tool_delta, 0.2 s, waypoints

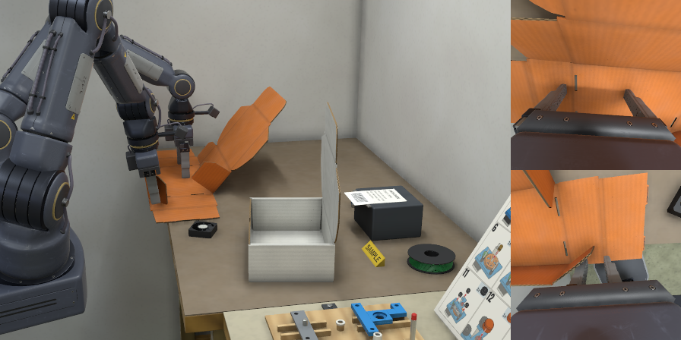R -234 574 1515, 12 99 11, 20 9 -98, 30. L -194 594 1781, 0 100 0, 20 0 -98, 109. Base. Camera 1459, 0 32 95, 100 0 0

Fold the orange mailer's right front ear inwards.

R524463498500500500501 L499500508500500501501
